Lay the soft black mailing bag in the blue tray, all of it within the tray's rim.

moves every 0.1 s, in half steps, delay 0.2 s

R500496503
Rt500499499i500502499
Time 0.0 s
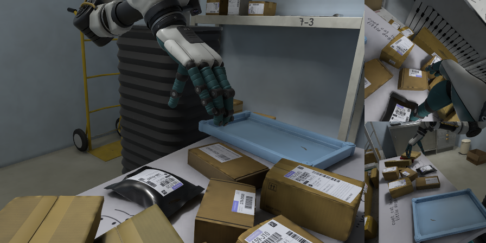C518 R507534373500600500575500434096t515488623i521606624m504606625r487607622l472604602e446500455

Rt500492497i500509496m500505498r500503499
Rt498485492i500514492m500514492r500510495l499505497
Rt499480487i500521486m500517489r500514491l499511492
Rt500483487i500519485m500516488r500520485l498518484
Rt501489490m500511490l499514487
Rm500508493r500510491
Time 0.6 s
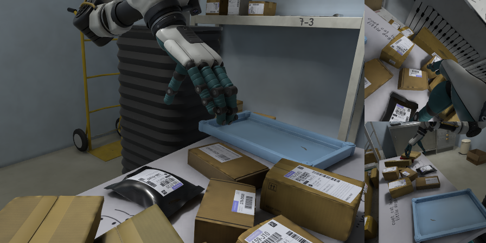C518 R507534373500600500575500434096t514471614i521621616m504621617r487618615l471612597e446500455

Rl499505495
Rl499503496
R498498501501506502500
R496502501503518503500
R491508502505536503500
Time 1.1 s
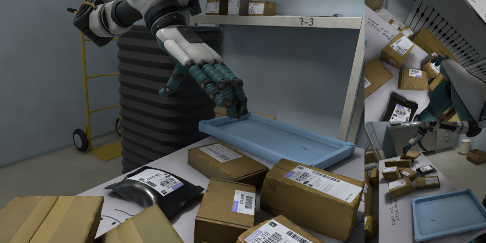C518 R507534373500600500575500433096t515464607i521630607m504630608r487631604l470623586e446501455

R486512502507556505500
R481514503505570506500
R481514506504578505500
R479516510500580503500
R474518512496580501500
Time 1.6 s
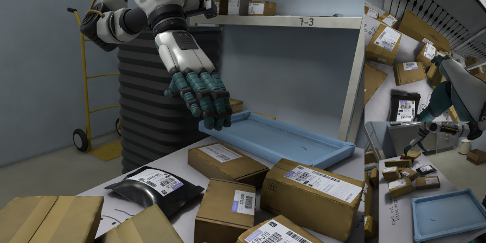C518 R503537373498600506540506409096t515464607i521630607m504631608r487631604l470623585e452506459

R467524517494582500500
R462528520494580500500
R459530522496576501500
R457528524495570504500
R463524521495556504500
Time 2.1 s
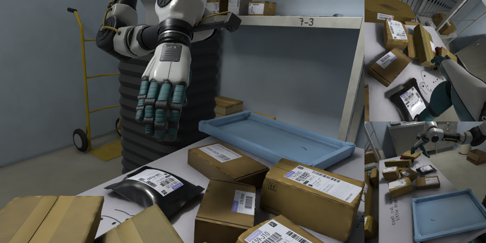C518 R497543376502600503478504403096t515464607i521630607m504631608r487631604l470624585e458512464

R475518516497538503500
R485508510498520501500
R494502505
R498498504501502502500
hold
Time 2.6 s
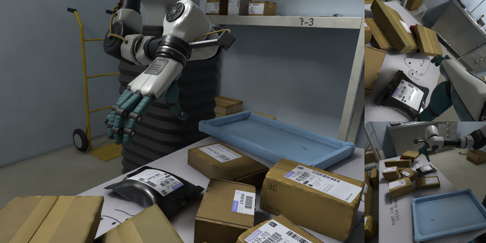C518 R489549379501600499439500421096t515464607i521630607m504631608r487631604l470624585e461515467

hold
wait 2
R500494503
hold
R500494503
hold
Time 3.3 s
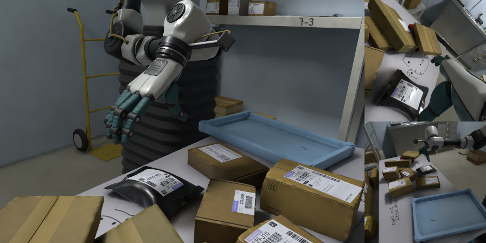C518 R489549380500600500438500421096t515464607i521630607m504631608r487631604l469624585e461515467

hold
R500510503t500508507i500489510m500488510r500489510l502495506
R501530502t500509508i500496503m500497502r500494506l501496505
R501558502t500505503i500496501r500494505l501496505
R501578502t500502501i500495503m500495503r500495503l501495505
R500590503t500501500i500496503m500496504
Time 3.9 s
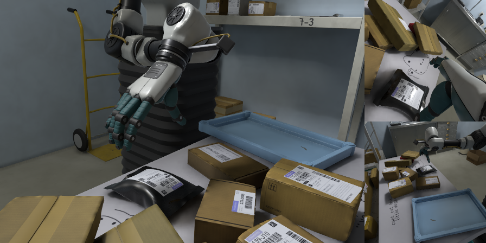C518 R489553380500600500438500421096t515470613i521623613m504625613r487624611l471620589e463516469

R500584503i500498503
R500572503t500502501i500497502m500497502
R501556502t500502502m500497502
R501536502
R500522503t500500501i500501500m500501500
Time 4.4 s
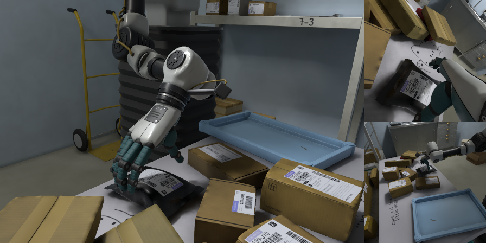C518 R488574380500600500438500421096t515472613i521620615m504621616r487619614l472616594e468518472

Rt500502501i500497502m500498501
R500500503t500500499i500500501m500499500
Rt500504501i500497501
Rt500501500i500501499m500501500
Rm500501500
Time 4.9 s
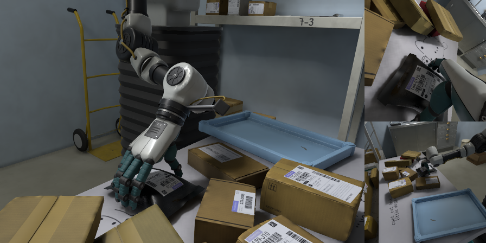C518 R489579380500600500438500421096t515476616i521617617m504618618r487619614l472616594e469518472

Rt500499500
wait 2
Rt500504503i500493505m500491505r500493505l500492506
Rt500512507i500489507m500488507r500489507l500489509
Ri500488507m500488507r500489507l500489508
Rt500509505i500487505m500489504r500488504l500490506
Rt500510503i500488503m500488501r500489502l501492505
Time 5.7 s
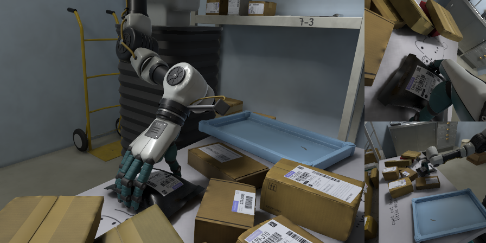C518 R489579379500600500438500421096t515484621i521609623m504609624r487610620l472606601e469518472

Rt500511502m500488500r500488500l501494503
Rt500510501i500487500m500487500r500488500
Rt500505500i500488500m500487500r500488500l500498501
Rt500502501i500488500m500487501r500487500
Ri500502500m500487500r500488500
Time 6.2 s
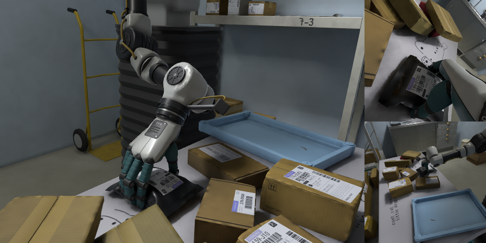C518 R488578379500600500438500421088t515492623i521594625m504595625r487593621l472598606e469518472

Rm500487500r500495500l500494503
Rt500508502i500498500m500496500r500499500l500491503
Rt500520504i500489501r500501500l500491503
Rt501531504i500483501m500495500
Rt501538503i500481500m500492500
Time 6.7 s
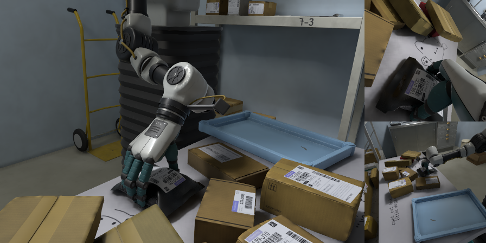C518 R489578379500600500439500421088t515489623i521592625m504591625r487585622l472589609e469518472

hold
hold
R498486501t502534501
R500470503t502530502i499485500m500492500
R500442500t502527501i499486500m500492499
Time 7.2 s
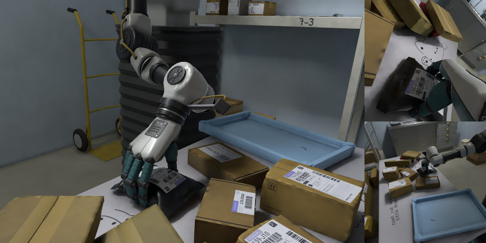C518 R489578380500600500439500421081t514495625i522590625m504592625r487587622l472588609e468518472

R503418503t502525501i499487500m500492499
R509394511500494500500t502523501i499488500m500492499
R520390523500484500500t502522502m500492500
R541404541498466501500
R559430560498450501500i499489500
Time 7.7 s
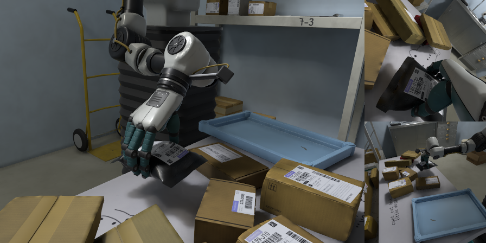C518 R490558381500600499443499418081t517496625i522590625m503593625r487587622l472588609e462518471

R570460569498440501500
R569482568499436498500t494520501
R564494566499434498500l500499500
R561496561497434500500t494515500i501489500m502495499r500498500l500498500
R558498558497434500500t494514499i501490500m501495499r500496500l500497500
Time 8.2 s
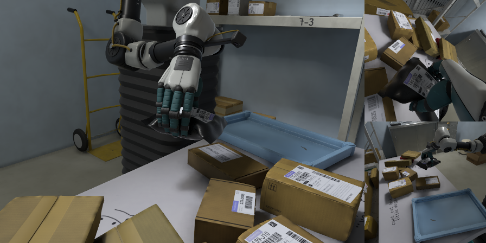C518 R506549397500600498487498401067t523505626i519587625m503588626r487586622l472587609e459523482

R555496555497434500500t493514499i502490500m501495499r500495500l500497500
R554496554499434498500r500495500l500497500
R553496552499436498500t493514498i502490499m500494499r500494500l500496500
R553498552499436498500t493514498i501489499m500494500r501494500
R551498554499434498500t493514498i501488499m500493500r500493500l500496500
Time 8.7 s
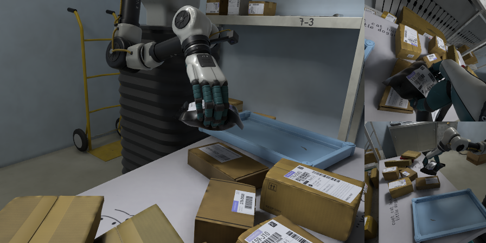C518 R520549410502600496541496409057t524511625i519582625m504583625r487582622l473582610e457526490

R550496552499434498500t493515498i501486499m500491500r500491500l500493500
R549496551499436498500t493515498i501487499m500490499r500490500l500492500
R550496549499436498500t493515497i501489499m500490499r501490500l500492500
R551498551500436497500t494515497i501489498m500492499r501491499l500493500
R553498552500436497500t495513497i501490498m500493499r500491499l500493500
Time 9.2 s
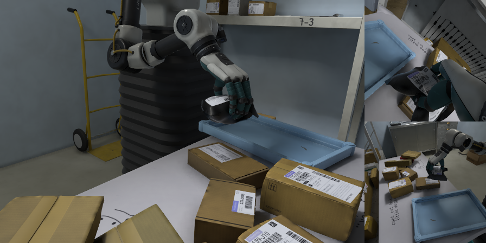C518 R533549423505600496582494444032t521523624i519568625m504572624r487572622l473572609e458527492

R553496552500436497500t496512497i501491498m500494499r500492499l500494500
R556496552500434497500i501492499m500494500r500493500l500495500
R557496554500436497500t495511498i501492499r500494500l500496500
R559496557500436497500i501492499m500495500r500495500l500496500
R559496560500436497500t496512497i500491498m500495499r500494499l500496500
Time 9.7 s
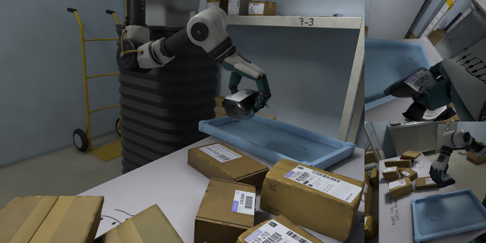C518 R547549436508600500600492495019t521529623i520562624m504564624r487564622l472564610e468527491

R565502563500436497500t496511497i500492498r501494499l500496500
R567514566500436497500t496508499i500494499m500497500r501494499l500496500
R566538565502440499500t496505499i501496499
R558560558502448499500t497504499i501497500r500495499
R541574541502466499500t498505499r500495499l500497499
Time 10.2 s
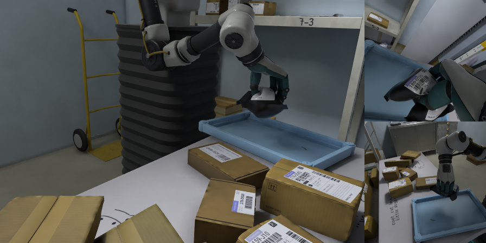C518 R563553452509599505587490548020t518526624i520560625m504561625r488560623l472560610e489524494

R521576524t498505499i500497500r500495499
R508566512t498505499i500497499
R502552506
R500536503t498505499i500498499m500499500
R500524503
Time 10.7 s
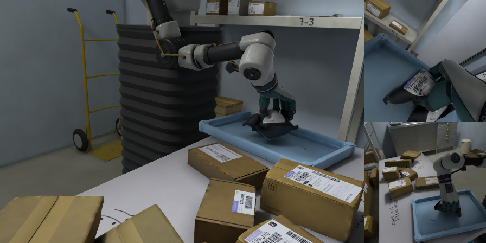C518 R569569458508599507579489560024t517522625i521560626m504561625r487557623l472558609e495523496

R500512503
R500506503
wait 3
R501498502500500500500
hold
hold
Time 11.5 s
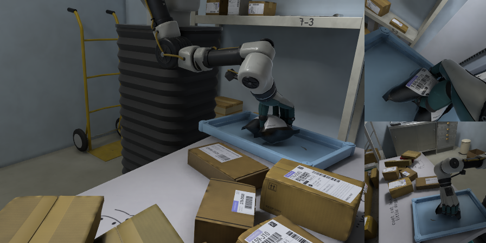C518 R569574458509599507579489560026t517520625i521561625m504561625r487557622l472557609e495523496

hold
R501496502
hold
R500498503
Rt499506500
hold
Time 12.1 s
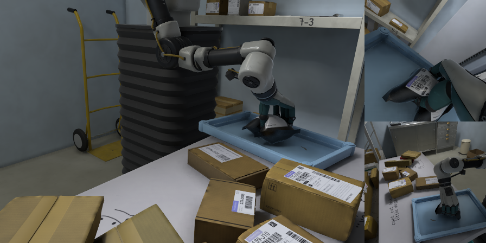C518 R569573458509599507579489560026t516520625i521561625m504561625r487557622l472557609e496523496

hold
Rt499505499i501499500m500501500r500500499l500501500
R498502501t499492500i501515502m500516502r499515503l497514502
R497504503t499473498i501536500m500538501r499537502l497537498
R497504503t499468496i500541497m500542498r500549497l499542493
Rt500471495i499538492r501537495l502535489
Ri499520494m500519495l501518491
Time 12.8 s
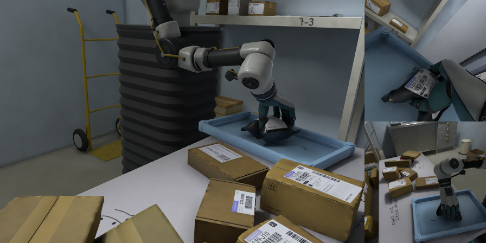C518 R569574458508599507579489560079t515498624i522592627m504593627r486589625l469590609e495523496

Ri500508497r501509497l502509494
Rl501504497
hold
Rr500501499
hold
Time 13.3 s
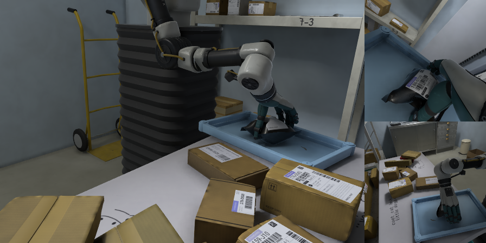C518 R569574458509599507579489560096t515482620i521611621m503612622r488612619l472609598e495523496

R500496503
hold
R500496503
R500492503
R501484502
R500472503
R501452502
R498432504t500495497i500508495m501508495r500509495l500507494
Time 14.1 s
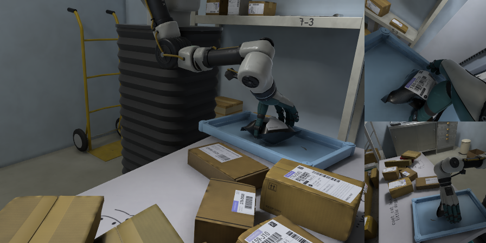C518 R569572458508599507579489560096t515482620i521611621m503612622r488612619l472610598e495523496

R494412508t500486492i500516488m501514489r500519486l497516485
R485402516t502482487i500516488
R474406525502500499500t499487489i500512491m500512491
R466422531504498499500t498494494m500507495
R469448529504498499500t498498497i500502498
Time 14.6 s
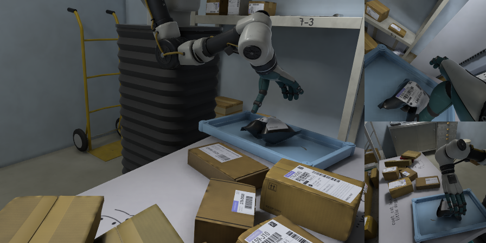C518 R566551460509599507579489560096t517465609i521628609m504626611r488630605l469624585e494524498

R479468521504500499500
hold
R497494505
hold
hold
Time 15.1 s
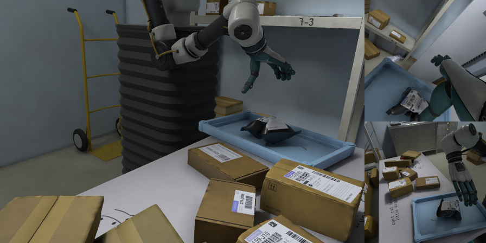C518 R561544465510599509579486560096t515464606i521630607m504630608r488631605l469624585e491525499

hold
hold
hold
hold
hold
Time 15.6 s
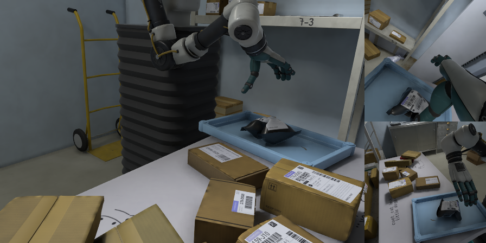C518 R561544465510599509579486560096t515463606i521630607m504630608r488631605l469624585e491525499

hold
hold
hold
hold
hold
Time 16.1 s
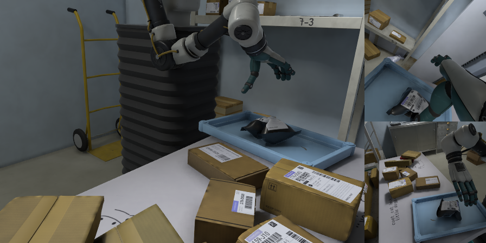C518 R561544465510599509579486560096t515463606i521630607m504630608r488631605l469624585e491525499

done
